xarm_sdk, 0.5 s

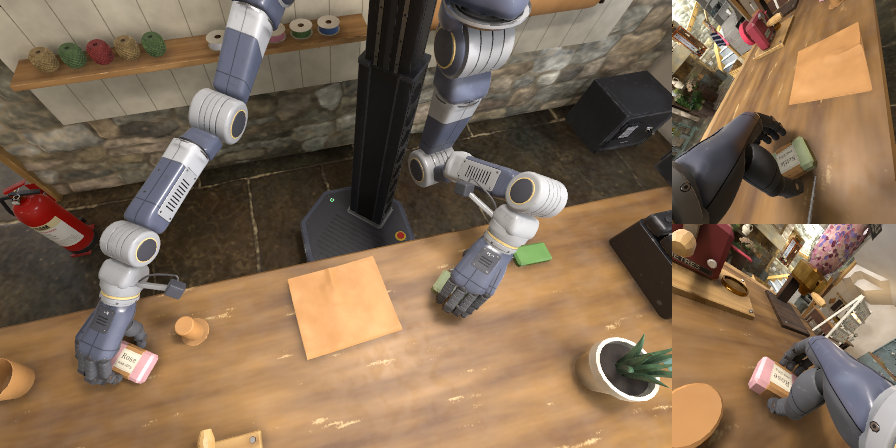R 799 -74 927, 30 6 -95, 93 19 31, 51, tips 14 12 124, 21 77 125, 4 78 125, -13 77 122, -28 74 109. L 341 388 943, 0 0 -100, -99 11 0, 75, tips 15 -2 125, 21 -92 125, 4 -92 125, -12 -92 121, -28 -94 108. Camera 660 306 1608, -41 -26 -87, -53 85 0
right.set_servo_cartesian([799.0, -74.4, 926.7, 162.2, -0.2, 101.6])
right.set_gripper_position(451)
right.move_thumb(14.1, 11.5, 124.5)
right.move_index(20.5, 77.3, 125.4)
right.move_middle(4.3, 77.8, 125.5)
right.move_ring(-12.6, 76.5, 121.5)
right.move_little(-27.8, 73.6, 108.9)
left.set_servo_cartesian([340.9, 388.4, 943.0, 179.8, 0.1, -96.5])
left.set_gripper_position(662)
left.move_thumb(15.0, -2.0, 124.6)
left.move_index(21.3, -91.5, 125.3)
left.move_middle(3.9, -92.0, 125.2)
left.move_ring(-12.4, -92.3, 121.4)
left.move_little(-27.7, -93.8, 107.5)

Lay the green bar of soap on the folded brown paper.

right.set_servo_cartesian([799.1, -74.5, 926.3, 162.1, -0.2, 101.7])
right.set_gripper_position(319)
right.move_thumb(15.1, 39.5, 118.5)
right.move_index(21.0, 61.8, 122.6)
right.move_middle(4.1, 68.2, 123.4)
right.move_ring(-12.3, 72.7, 121.0)
right.move_little(-27.8, 73.4, 108.9)
left.set_servo_cartesian([339.8, 387.7, 917.9, 180.2, 0.1, -97.3])
left.set_gripper_position(658)
left.move_thumb(15.1, -2.1, 124.7)
left.move_index(21.3, -91.7, 125.3)
left.move_middle(3.9, -91.3, 125.1)
left.move_ring(-12.3, -92.2, 121.2)
left.move_little(-27.6, -93.2, 107.7)
